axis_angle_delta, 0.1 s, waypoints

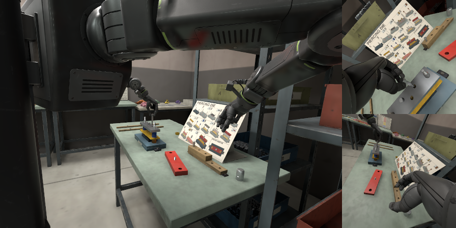R 423 -258 230, -21 31 -93, 82 57 0, 40, tips 12 13 105, 20 65 106, 5 66 106, -8 34 55, -17 33 50. L 552 233 193, 0 -1 -100, -83 56 0, 7, tips 13 -28 104, 20 -49 106, 6 -46 105, -8 -35 50, -18 -34 45. Base. Camera -130 -477 372, 76 63 -18, 64 -77 4

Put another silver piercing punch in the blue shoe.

right position: 0.0 0.0 0.0; rotation: 0.98 -0.18 -0.12 0.1; gripper: 4.0; thumb: 0.0 -0.1 0.0; little: 0.0 0.0 0.0
left position: 0.0 -0.1 -0.2; rotation: 0.97 -0.07 -0.21 0.3; gripper: 0.0; thumb: 0.0 -0.6 -0.2; index: -0.1 0.4 -0.1; middle: -0.1 0.2 -0.1; little: 0.0 0.0 0.0
base: 0.0 0.0 0.0
